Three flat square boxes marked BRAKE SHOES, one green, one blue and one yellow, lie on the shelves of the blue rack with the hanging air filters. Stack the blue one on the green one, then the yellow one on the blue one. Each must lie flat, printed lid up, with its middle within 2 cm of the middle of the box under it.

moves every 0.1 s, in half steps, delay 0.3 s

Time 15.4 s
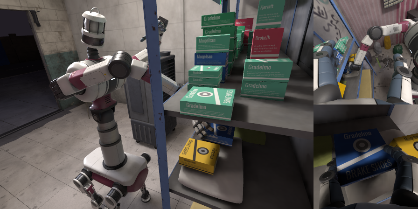C523 R555603414555555438433486428126t500429646i523548648m500575646r477576645e456528437 L491498510473525407417542536126t500576645i523426647m500426647r477426647e483533622

R465500515500472500500
R462498516499472502500
R459496519501474503500
R459494519502478501500m500483505r500483506
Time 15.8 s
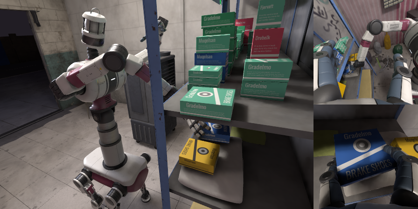C523 R549602416566554448446485417126t500429646i523548648m500575646r477576645e452519434 L491498510473525407417542536126t500576645i523426647m500426647r477426647e484533622

R463494518500480500500
R477496511500488500500
hold
R499500502
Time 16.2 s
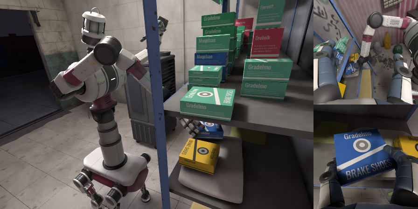C523 R541602420574555461463485408126t500429646i523548648m500574646r477576645e446511429 L491498510472525407417542536126t500576645i523426647m500426647r477426647e483533622

hold
hold
R511506500499510497500
R523514500500518496500e526530527
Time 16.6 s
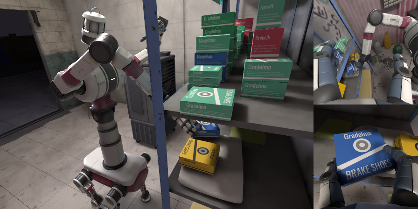C523 R538601422576555465468485406126t500429646i523548648m500574646r477576645e444509427 L491498510473525407417542536126t500576645i523426647m500426647r477426647e483533622

R526520503498520495500e528536527
R520518503500518496500
R512514502499512497500
R506508500
